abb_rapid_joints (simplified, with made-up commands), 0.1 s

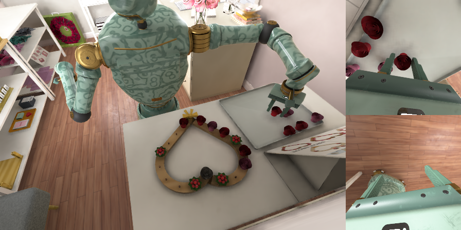R joints 38 27 141 126 89 139 30, -88 -485 698, -17 -6 -98, -93 -32 19, 110. L joints 109 87 -93 102 124 -108 -1, 454 506 827, -1 0 -100, -77 -64 0, 45. Torso joints 166. Base. Camera 833 1 1398, -63 8 -77, 20 98 -6
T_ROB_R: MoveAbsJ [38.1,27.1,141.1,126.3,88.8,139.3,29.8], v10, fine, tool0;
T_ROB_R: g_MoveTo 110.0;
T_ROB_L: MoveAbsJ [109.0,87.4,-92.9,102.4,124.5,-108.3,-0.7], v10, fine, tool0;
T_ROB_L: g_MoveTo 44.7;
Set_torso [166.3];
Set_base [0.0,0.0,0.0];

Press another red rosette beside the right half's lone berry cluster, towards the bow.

T_ROB_R: MoveAbsJ [38.1,27.0,141.1,126.3,88.8,139.2,29.9], v10, fine, tool0;
T_ROB_L: MoveAbsJ [112.0,86.5,-89.4,103.7,131.1,-117.6,6.4], v300, fine, tool0;
T_ROB_L: g_MoveTo 34.1;
